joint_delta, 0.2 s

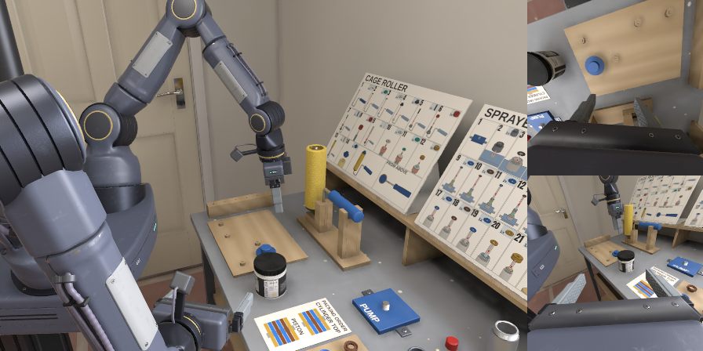R joints 44 43 -4 116 53 69 12, 348 -215 954, 25 93 -26, 97 -26 0, 110. L joints -4 39 2 106 -38 37 36, 473 167 937, 10 0 -100, 0 100 0, 69. Torso joints 589. Base. Camera 441 -776 1424, 0 92 -40, 100 -1 -3

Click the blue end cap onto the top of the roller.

L458550493506503489552471 B500500500
